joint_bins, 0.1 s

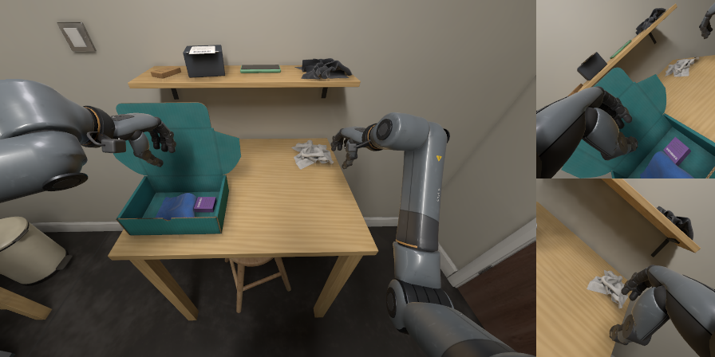R joints 31 14 18 103 -159 86 168, 652 -229 930, 24 5 -97, 96 15 24, 57, tips 17 10 123, 27 83 125, 6 83 125, -16 83 121. L joints 108 114 -103 143 66 -41 51, 522 247 1027, 26 -7 -96, -93 25 -27, 26, tips 17 -26 124, 25 -68 125, 6 -68 125, -15 -68 121. Torso joints 538. Base. Head 0 42. Camera 134 0 1300, 74 0 -67, 0 -100 0

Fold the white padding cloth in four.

137 130 129 109 125 121 126 150 128 128 128 128 128 128 128 128 128 128 128 128 128 128 128 128 128 128 128 69 128 128 128 128 128 128 128 128 128 128 128 128 128 128 128 128 128 128
